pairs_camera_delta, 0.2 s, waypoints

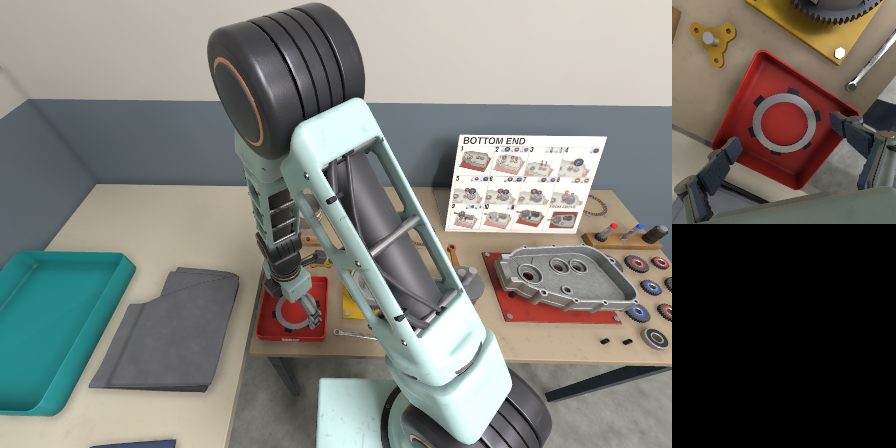R -107 209 758, 0 63 77, 70 55 -45, 138. Base. Camera 753, 0 -63 -77

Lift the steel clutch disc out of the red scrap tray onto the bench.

position x=-1 y=+6 z=+4 rotation rx=+5.1 ry=-12.6 rz=-19.5 grip=-24 | base forward=+0 left=+0 turn_left=+0.0
